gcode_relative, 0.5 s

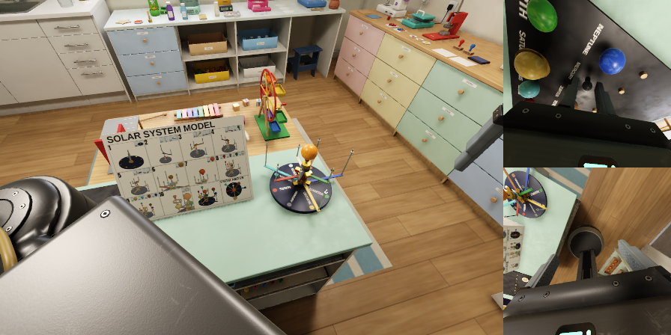R 441 -120 471, 0 0 -100, 0 -100 0, 110. L -161 751 34, 24 -10 -97, 37 93 0, 30. Base. Head 36 48. Camera 114 46 682, 54 39 -74, 59 -81 0

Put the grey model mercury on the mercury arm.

T2 G91 G1 X0.1 Y0.2 Z1.5 A0.0 B0.0 C0.0 S8.2
